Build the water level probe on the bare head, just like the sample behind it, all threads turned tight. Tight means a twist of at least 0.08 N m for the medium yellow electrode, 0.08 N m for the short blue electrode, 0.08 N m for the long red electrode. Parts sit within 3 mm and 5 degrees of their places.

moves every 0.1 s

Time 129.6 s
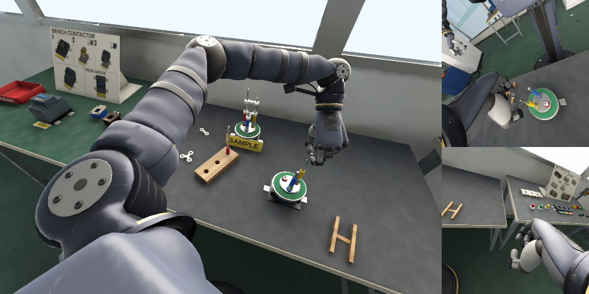C547 R624590203483597520576500565011t517528606i518566608m506543574r490540566l479539559e567504128 L565601334499600501493499600007t518469606i518439608m507456565r490459557l478459551e493542354 E550547

L500499501499447499500t499500500i499496500m500501508r500501505l500502504
L499499501500447499500m499500506r500500503l501502506e453489506
L499499501500450499500m499500505r500500502
L499499501500453499500m500500502r500500502l501501504e468480498
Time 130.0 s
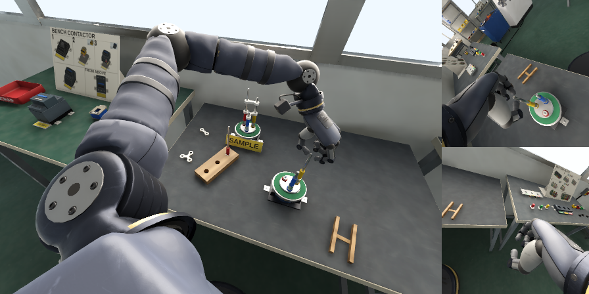C547 R624590203483597520576500565011t517528606i518566608m506543574r490540566l479539559e567504128 L565601335499600500425499566006t517468606i518437608m506457573r490459562l479461558e474537357 E550547

L500499500500459499500m500500502r500500502
L500499500500466499500r500500502
L500500500500470499500r500500502e497470491
L499500500500471500500r500500502
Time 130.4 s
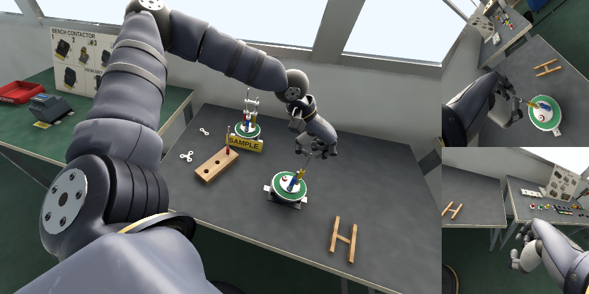C547 R624590203483597520576500565011t517528606i518566608m506543574r490540566l479539559e567504128 L565601335500600500402500520006t517468606i518437608m506457574r490459565l479461560e468526354 E550547

L498499500500473500500e505474490
L499500499500474500500e502492497
L499500500500474500500e502507502
L500500501500472500500e502516506
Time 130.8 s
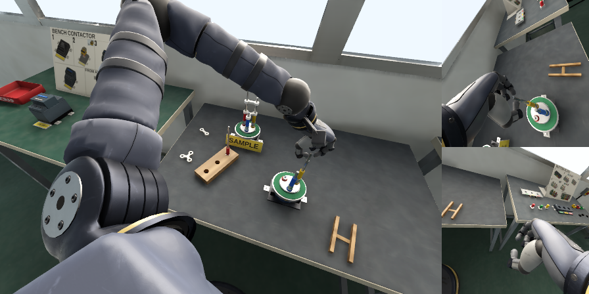C547 R624590203483597520576500565011t517528606i518566608m506543574r490540566l479539559e567503128 L564601335499600500402499480006t517468606i518437608m506457574r490459565l479461560e469520352 E550547

L499500501500464500500e507524509
L499500500500454500500e521519506
L499500500500449499500
L500500499500448500500e547494492
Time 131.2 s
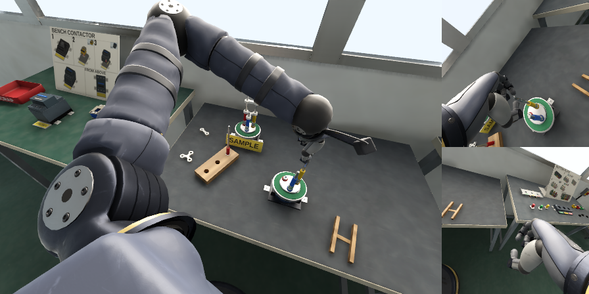C547 R624590203484597519576500565011t517528606i518566608m506543574r490540566l479539559e567503128 L564601335500600499430500429006t517468606i518437608m506457574r490459565l479461560e478527354 E550547

L500500498500447501500
L499500498500447501500e551495484
L499501498500447501500e548495481
L499500498500447501500e543497481
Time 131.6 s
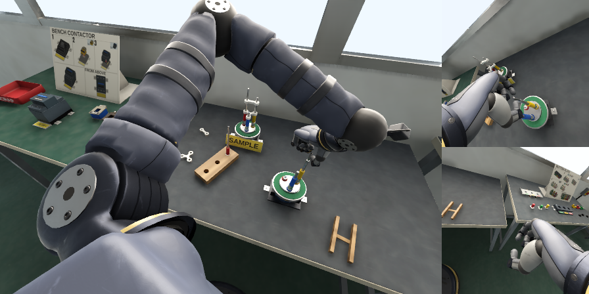C547 R624590203483597520576500565011t517528606i518566608m506543574r490540566l479539559e567503128 L563601334501600500513500401006t517468606i518437608m506457574r490459565l479461560e498525348 E550547

L499500498500447501500
L500500498499448501500e531501483
L500501498499455501500e526493481
L500499498500462501500e519492484
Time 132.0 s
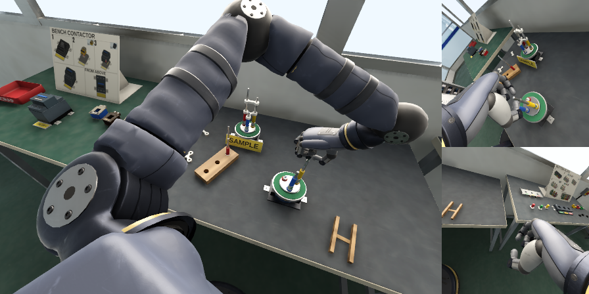C547 R624590203483597519576500565011t517528606i518566608m506543574r490540566l479539559e567503128 L563601334500600500576500435006t517468606i518437608m506457574r490459565l479461560e512524340 E550547

L500500498500467501500e515489484
L500500500500479500500e510487486
L500499501500492500500
hold
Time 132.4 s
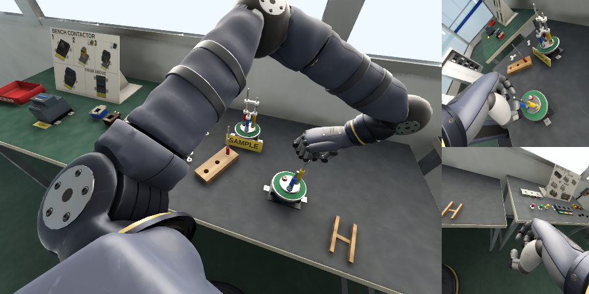C547 R624590203483597520576500565011t517528606i518566608m506543574r490540566l479539559e567503128 L563601334500600501590500457006t517468606i518437608m506457574r490459566l479461560e516520335 E550547

L500500500
Lt500498501i500503500
Lt500496501i501505500
Lt500496500i501505500
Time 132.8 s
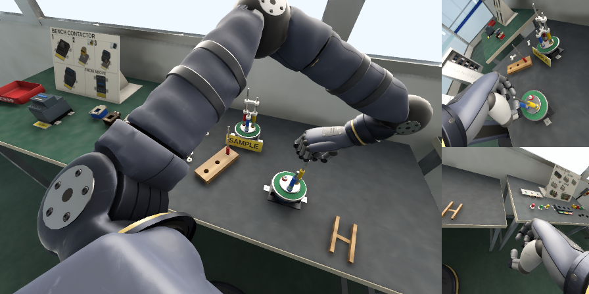C547 R624590203483597520576500565011t517528606i518566608m506543574r490540566l479539559e567503128 L563601334500600500590500457002t517465607i518440608m506457574r490459566l479461560e516520335 E550547

Li501505500
Li500505500
Lt500499500i500505500
Lt500503500i500505499
Lt501497498i501505497m500500499l500499499
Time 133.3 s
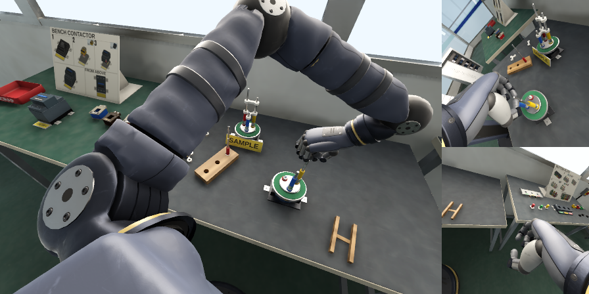C547 R624590203483597520576500565011t517528606i518566608m506543574r490540566l479539559e567503128 L563601334500600500590500457000t517464607i519446609m506457574r490459566l479461560e516520335 E550547

Lt501490494i502509493m500500497r500500497l500500498
Lt502484490i503514489l501500497
L500500500500501500500t502486492m500500497r500500497l501499497
L500499500500518499500t502486492i503515490m500500497r500500497l501499497
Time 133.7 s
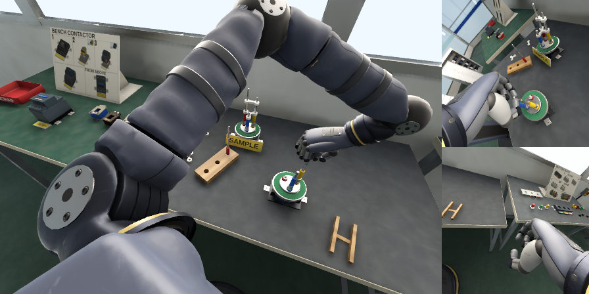C547 R624590203483597520576500565011t517528606i518566608m506543574r490540566l479539559e567503128 L563601334500600500590501457000t518463605i519447607m506457571r490460563l479461557e516520335 E550547

L500499501500540499500t501490495i502511493m500500497
L500500502500552500500t501488494i502513492m500500497r500500497l500500498e481484505
L500500502500554500500t502487493i503514491m500500497r500499497l500500498
L501500502500554500500t502485491i503515489m500500497l500500498e467498519
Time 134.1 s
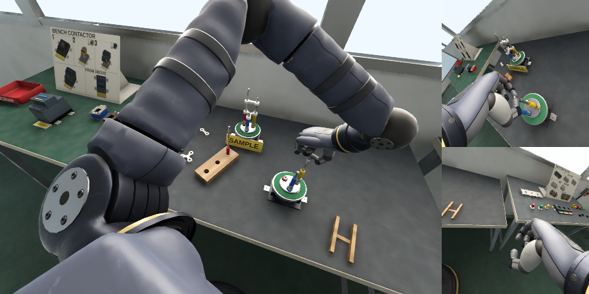C547 R624590203483597520576500565011t517528606i518566608m506543574r490540566l479539559e567504128 L563601334500600500540500408000t518463606i519447608m506457567r490459559l479460554e509515338 E550547

L501500502500554500500m500500497r500499497l500499498
L502500501499553500500l500499498
L502500501500553500500m500499498r500499498e451515525
L502500501500553500500
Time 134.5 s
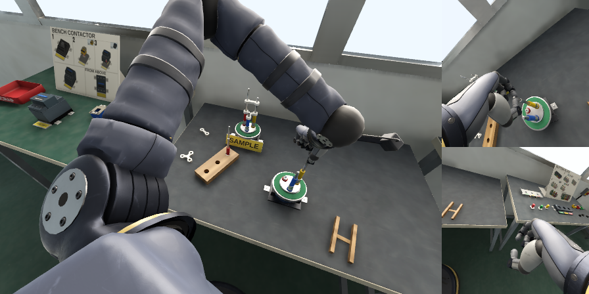C547 R624590203483597520576500565011t517528606i518566608m506543574r490540566l479539559e567504128 L563601335500600500460500408000t518463606i519447608m506456564r490458556l478459551e490518348 E550547

L502500500500552500500e448524520
L502500500500548500500
L501500499500544500500
L501500499500541500500
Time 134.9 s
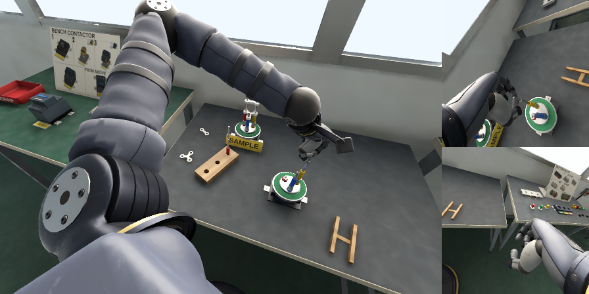C547 R624590203483597520576500565011t517528606i518566608m506543574r490540566l479539559e567504128 L564601335499600500408500460000t518463606i519447608m506456563r490458556l478459551e471527354 E550547

L501500499499537500500
L501500499499533500500
L501500499500531500500
L500500499500531500500e498525506
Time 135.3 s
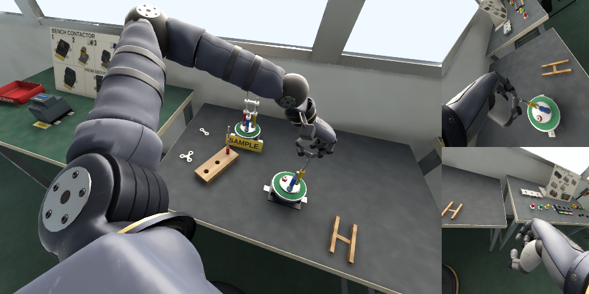C547 R624590203483597520576500565011t517528606i518566608m506543574r490540566l479539559e567504128 L564601335500600500401500511000t518463606i519447608m506456563r490458556l478459551e466530355 E550547

L500500499500533500500e500538508
L500500498500535500500e505539507
L500500498500539500500
L500500498500545500500t501487492i503514490m500499499r500499499l500499499
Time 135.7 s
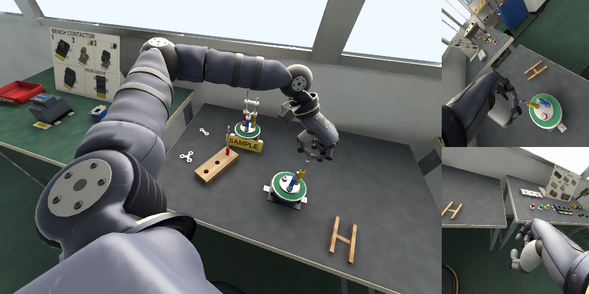C547 R624591203484597519576500565011t517528606i518566608m506543574r490540566l479539559e567503128 L565602334500600500416500554000t518462606i519447608m506456563r490458556l478459551e469545358 E550547

L500500498500549500500t501489494i503513492
L499500498500552500500t501490495i502511493e543506495
Re499502500 L499500498500554500500t501488493i503513491
L498500498501554500500t501487492i503514490
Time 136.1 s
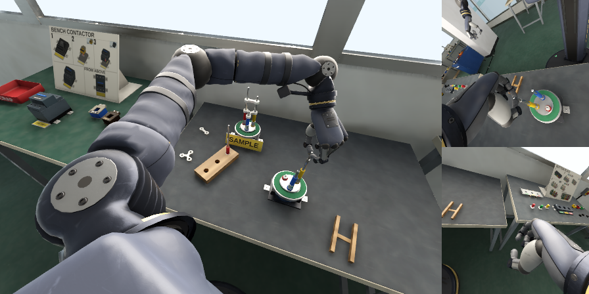C547 R624590203483597519576500565011t517528606i518566608m506543574r490540566l479539559e567503128 L565600334500600499486501599000t518463606i519447608m506455562r490457555l478458550e487547356 E550547

L498500499501554500500
L498500499501554500500
L498500499501554500500e539490482
L498500500501554500500e534474481
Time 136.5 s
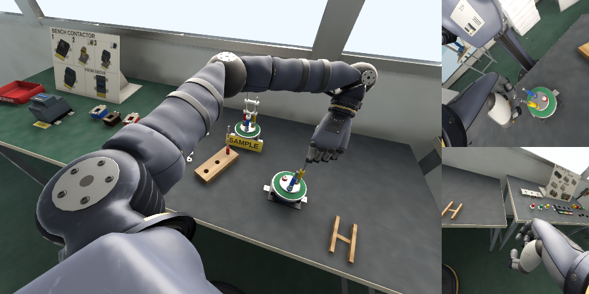C547 R624590203483597519576500565011t517528606i518566608m506543574r490540566l479539559e567503128 L564601333501600499564500577000t518463606i519447608m506455562r490457555l478458550e506547349 E550547

L498500500501545501500t501485491i503515489e523475484
L499500501501524501500
L499500501501507500500t501486492i503515490
Lt502488493i503513491
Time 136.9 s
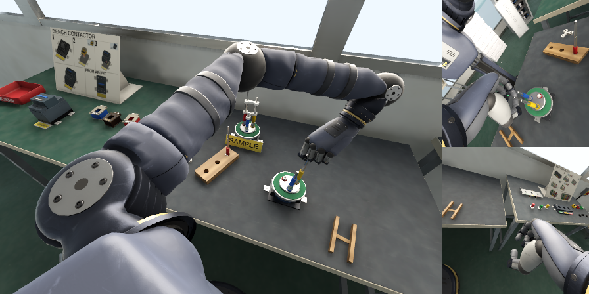C547 R624591203483597520576500565011t517528606i518566608m506543574r490540566l479539559e567503128 L564602333499600499590501544000t518463606i519447608m506455562r490457555l478458550e512542345 E550547

Lt501492496i502509494
L500500501500497500500t500496498i501505497
L500500501500490500500t500499500i500501500e496499502
L500500501501478500500t500501500i500499500
